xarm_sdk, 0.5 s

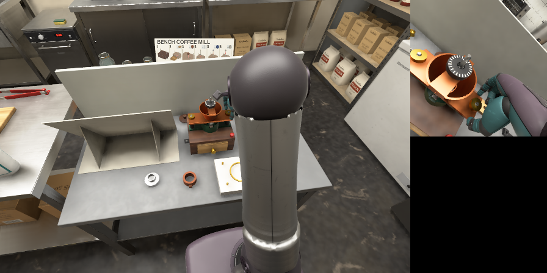R 596 -49 925, -1 -1 -100, 99 12 -1, 32, tips 15 14 124, 15 79 125, 7 44 74, -10 41 66, -21 40 59. Base. Head -9 50. Camera 18 142 1483, 63 -10 -77, -15 -99 0
arm.set_servo_cartesian([596.4, -49.4, 925.2, -179.6, 0.3, 96.8])
arm.set_gripper_position(284)
arm.move_thumb(15.0, 14.5, 124.1)
arm.move_index(14.9, 79.1, 125.1)
arm.move_middle(6.6, 43.9, 73.9)
arm.move_ring(-10.0, 40.5, 66.3)
arm.move_little(-21.3, 39.5, 59.4)
base.move(0.0, 0.0, 0.0)
head.move(-8.9, 50.0)

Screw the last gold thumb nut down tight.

arm.set_servo_cartesian([597.3, -49.2, 925.9, -179.8, 0.2, 118.0])
arm.set_gripper_position(286)
arm.move_thumb(15.0, 14.3, 124.2)
arm.move_index(15.2, 78.7, 125.0)
arm.move_middle(6.6, 43.9, 74.0)
arm.move_ring(-10.0, 40.5, 65.6)
arm.move_little(-21.8, 39.6, 58.9)
base.move(-0.1, 0.1, 0.0)
